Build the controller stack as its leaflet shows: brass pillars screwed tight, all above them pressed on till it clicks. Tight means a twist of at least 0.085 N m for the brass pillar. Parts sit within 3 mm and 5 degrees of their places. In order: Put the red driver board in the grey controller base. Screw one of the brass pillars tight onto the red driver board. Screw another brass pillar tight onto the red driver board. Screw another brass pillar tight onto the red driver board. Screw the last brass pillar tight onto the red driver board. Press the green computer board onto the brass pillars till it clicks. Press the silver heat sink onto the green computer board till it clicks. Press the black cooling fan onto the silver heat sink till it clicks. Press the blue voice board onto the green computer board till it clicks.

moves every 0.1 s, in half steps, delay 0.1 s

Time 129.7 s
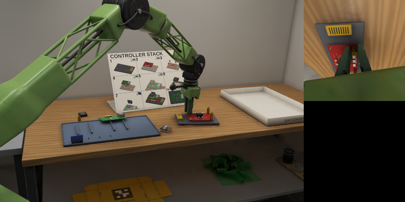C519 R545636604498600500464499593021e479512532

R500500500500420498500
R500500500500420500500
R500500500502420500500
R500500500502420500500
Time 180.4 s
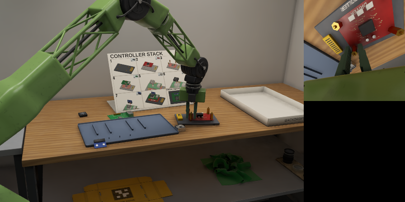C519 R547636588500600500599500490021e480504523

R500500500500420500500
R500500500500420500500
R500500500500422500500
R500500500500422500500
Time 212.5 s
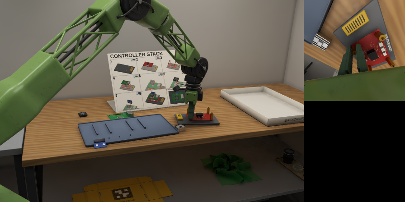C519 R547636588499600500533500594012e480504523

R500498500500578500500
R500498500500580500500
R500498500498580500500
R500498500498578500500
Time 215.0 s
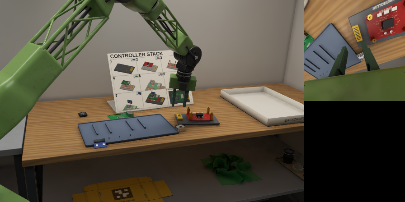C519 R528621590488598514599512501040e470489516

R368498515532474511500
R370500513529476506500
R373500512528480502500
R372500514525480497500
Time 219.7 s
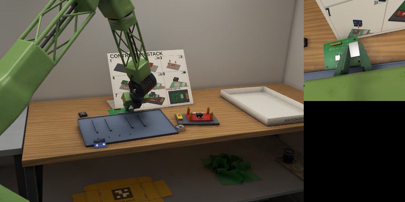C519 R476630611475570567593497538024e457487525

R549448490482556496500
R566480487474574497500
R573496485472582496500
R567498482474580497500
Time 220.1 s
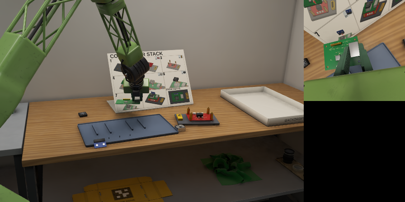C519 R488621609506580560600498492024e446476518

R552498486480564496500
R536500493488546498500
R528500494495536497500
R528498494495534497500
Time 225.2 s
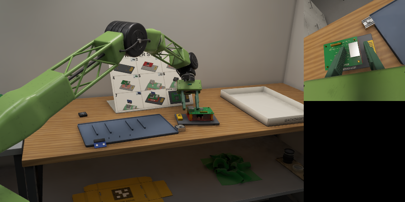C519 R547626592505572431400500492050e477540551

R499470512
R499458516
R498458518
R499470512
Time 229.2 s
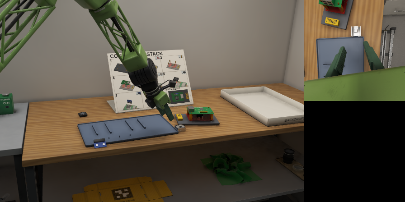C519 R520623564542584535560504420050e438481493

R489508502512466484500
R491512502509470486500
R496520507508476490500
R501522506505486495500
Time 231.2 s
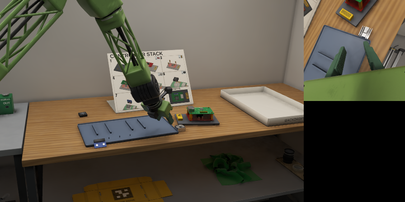C519 R518628566535575556582504443050e445485490

R510498502491512512500
R510498500492516509500
R514498503491522504500
R527494506488538498500
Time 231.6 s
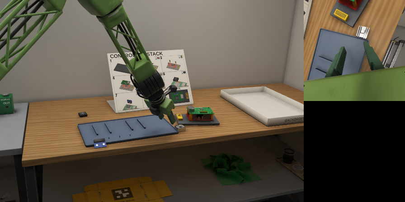C519 R520627566534581548575507434050e444485491

R533492507487548495500
R523494505491540494500
R518494502496528491500
R516492503498522489500
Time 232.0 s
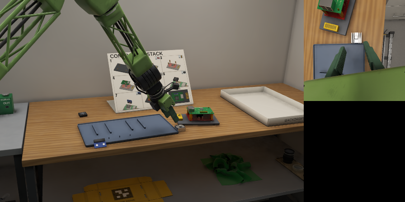C519 R526626567548583529553500415050e440486498

R513494505500518490500
R512496502504516489500
R514498503507516487500
R513502505509514486500
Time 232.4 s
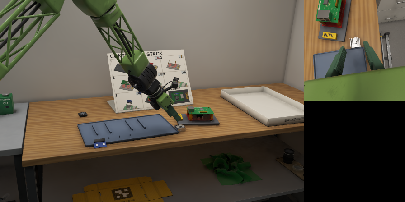C519 R529625568558578524541497409050e439487501

R513512505508510490500
R513518505506504493500
R510514502503502497500
hold
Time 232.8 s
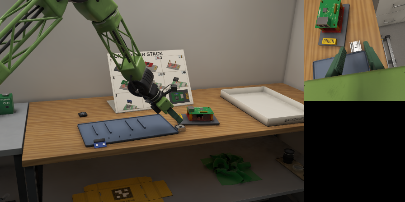C519 R532628569565572524535499406050e440490504

hold
hold
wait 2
R503516503
R509532504
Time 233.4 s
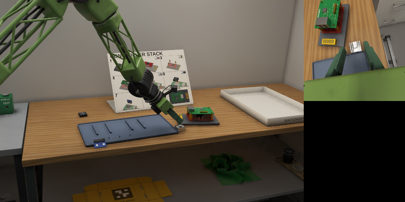C519 R532628569565572524535500406050e440491504

R513542505
R513538505
R511530504
R509524504
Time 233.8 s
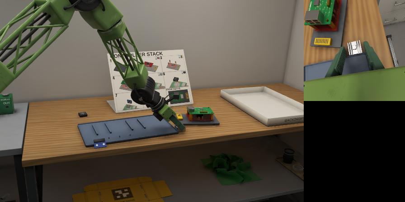C519 R535637570565572524535500406050e444497507

R503512503
R500504500
hold
hold
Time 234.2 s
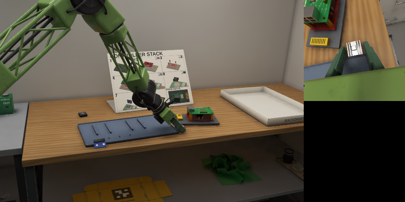C519 R536639570565572524535500406050e446499509

R500500500500500500476
hold
hold
hold
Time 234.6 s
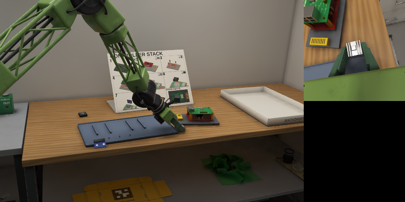C519 R536639570565572524535500406036e446499509

hold
hold
R500494500
R500472500502498498500
R500446500505496497500
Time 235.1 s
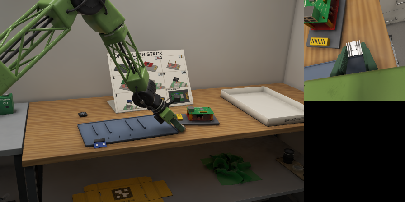C519 R536639570565572524535500406035e446499508

R500422500505496497500
R503414505504494499500
R514428521503480505500
R527452536498466510500
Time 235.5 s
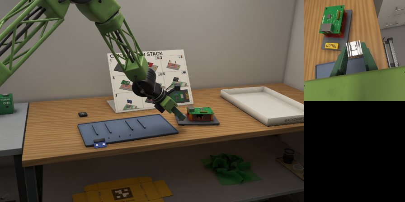C519 R536623571565570528538502407035e441490502

R539474549495454513500
R544486561495440513500
R547498565496432511500
R546498565499430506500
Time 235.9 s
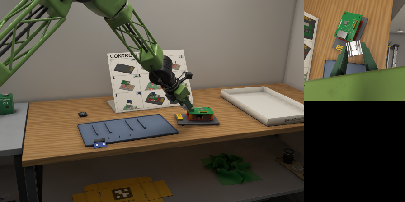C519 R543616580546576545566504425035e447491497

R543498558504432501500
R541500556507432497500
R543504558511430494500
R540508553512434492500
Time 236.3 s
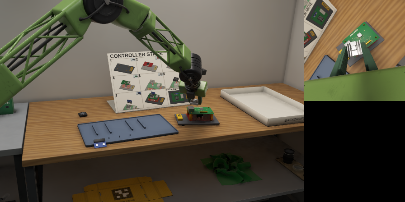C519 R553616593517577562595505468035e462506497

R531524539509450494500
R519532525507468495500
R510524512505484497500
hold
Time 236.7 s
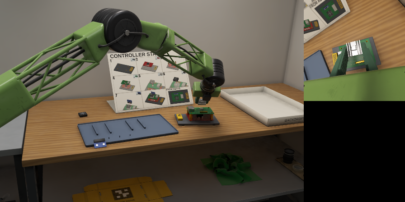C519 R559620602495573568600501506035e475527500

hold
hold
hold
hold
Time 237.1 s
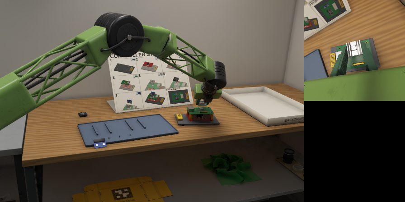C519 R560621603494572569600500508035e475529500

hold
R500512500
R502524500
R502526500502500500500
R500516498
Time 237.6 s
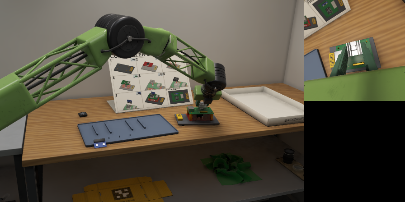C519 R560624603494572569600501508035e476530500

R500510498
R500510500
R500510500
hold
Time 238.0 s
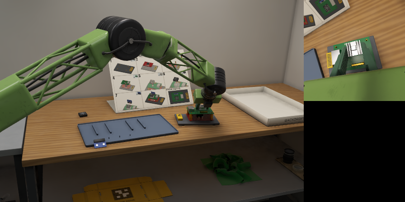C519 R560626603494571570600500508035e477531501

hold
R500504500
R500500500
hold
R500498500500500500500
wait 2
R500498500500500500515
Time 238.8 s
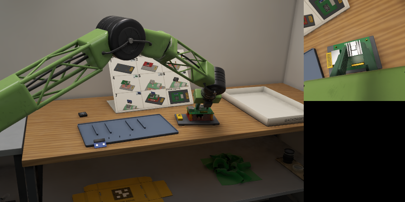C519 R560626603494572570600500508035e476531501

hold
R500500500
hold
R499486494
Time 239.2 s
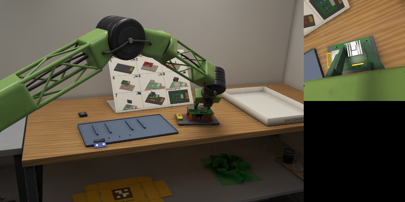C519 R560626603494572570600500508050e476531501

R499460485
R471452482500498502500
R425470488501494504500
R390486497501492506500
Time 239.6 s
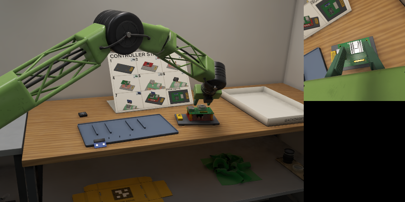C519 R557619600494572570600501508050e474525498

R377496501501492506500
R373502502501492506500
R373502500499492506500
R373502502499490504500
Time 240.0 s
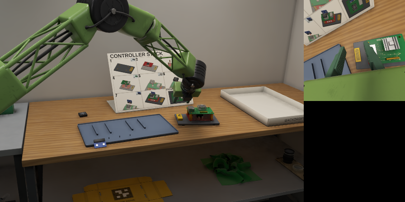C519 R532618600487570570599504514050e462509499

R373504502502490502500
R375504502500492502500
R375502502500492502500
R372502504500490502500
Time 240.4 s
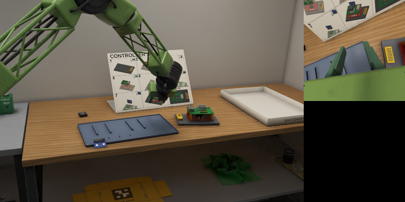C519 R504618600482570569598506520050e450497501

R375504502498490502500
R375502502498490500500
R375502502500488498500
R375504502500488498500
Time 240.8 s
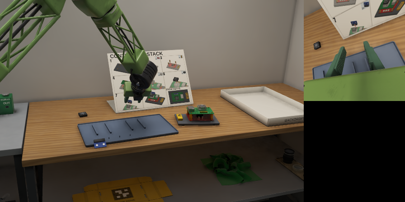C519 R476619601477570568596506526050e436488504

R377502501498490498500
R375502500499488496500
R375502502499488496500
R381508503499488496500
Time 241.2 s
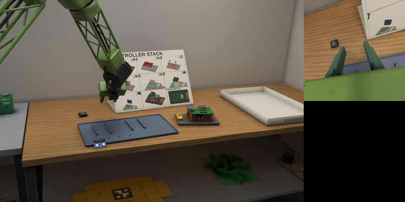C519 R448619601474570566594503534050e423480507

R388516507499488496500
R414528512499490496500
R450542516
R479538512
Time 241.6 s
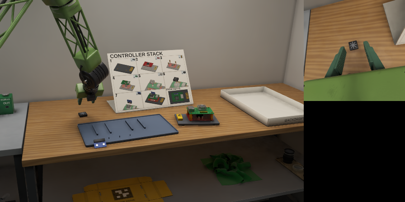C519 R424623603471572563591500542050e411478513

hold
R498502500
hold
hold
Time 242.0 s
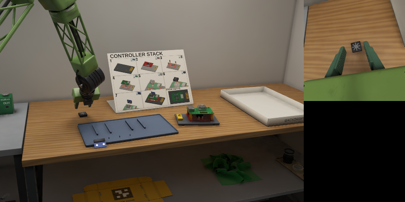C519 R422628604471572563591500542050e410481517

hold
R499516506500498500500
R497532514
R494540517
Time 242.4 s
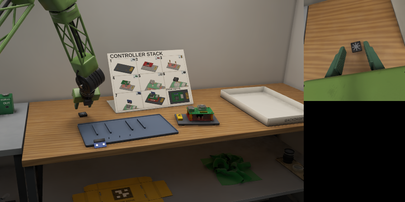C519 R422629605470572563590500543050e411482518

R493534513
R496532511
R496524509
R497512505
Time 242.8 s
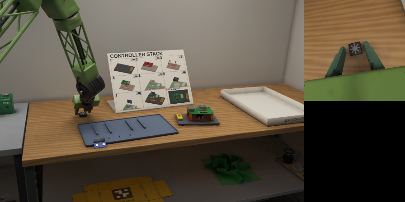C519 R420637608470572563590500543050e412488523

R500504502
hold
hold
R500500500500500500476
hold
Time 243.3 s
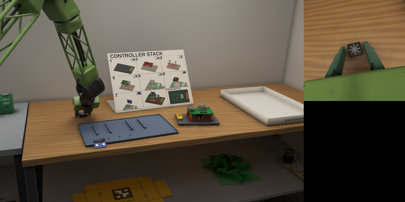C519 R420639609470572563590500543050e413490525

hold
hold
hold
hold
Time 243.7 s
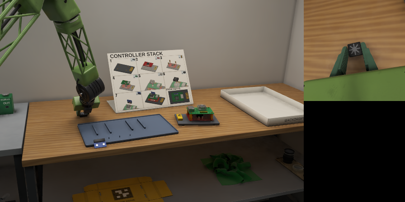C519 R420639609470572563590500543035e413490525

R500494500
R500472500502504498500
R500446500506508499500
R500422500509510498500
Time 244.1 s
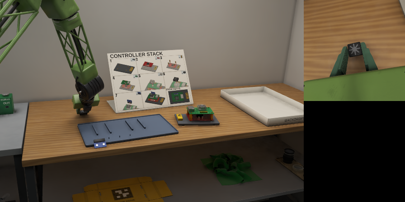C519 R420634609472571564591499541035e412488523

R510412500509512498500
R543424499503522497500
R584448497497532495500
R613474495491538494500
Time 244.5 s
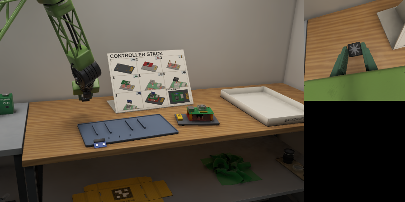C519 R427618608483569570596496528035e406476513

R628490492487542493500
R632498495489546494500
R632498493489548496500
R635498492491548496500
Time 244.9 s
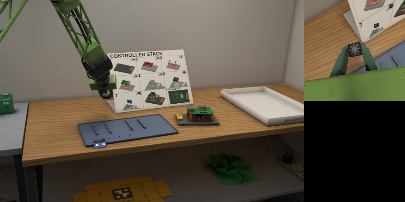C519 R455615607507575566600493496035e410475509

R632498493493548496500
R624498494494546499500
R614498493494544499500
R618496494497546497500
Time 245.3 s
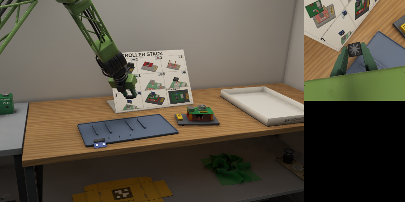C519 R482615605529578555593492463035e417478509

R626496494498548498500
R632496493500550498500
R634492496501552496500
R634494494503552495500
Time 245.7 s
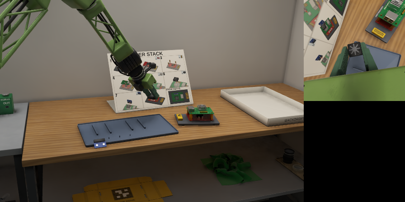C519 R509614603547578541573491433035e425485511

R634496494505552495500
R630496493508552493500
R628496492509550494500
R626498492509548494500
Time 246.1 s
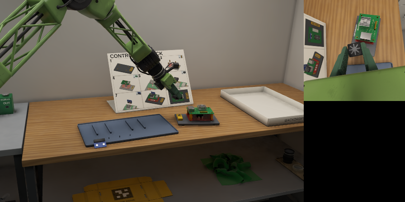C519 R537613602562575523542493409035e435497516

R622502493512548492500
R595510494509538494500
R562520495507524495500
R531518498505512497500
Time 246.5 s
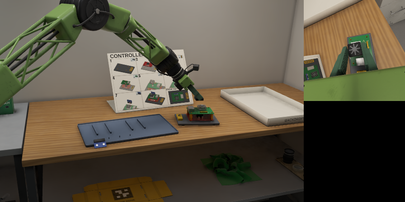C519 R561614600568573508512499401035e446512521

R512510501
hold
hold
hold
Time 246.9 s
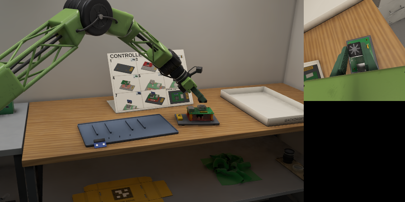C519 R563616600569572507509501400035e449517522

R500512500
R500524500498502498500
R502524500
R500516502
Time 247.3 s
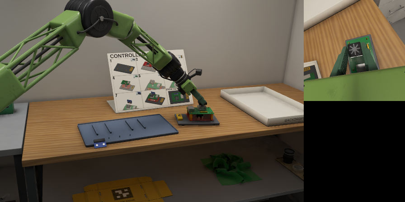C519 R563619600570571506508500400035e449518522

R500512500
R498514500
hold
hold
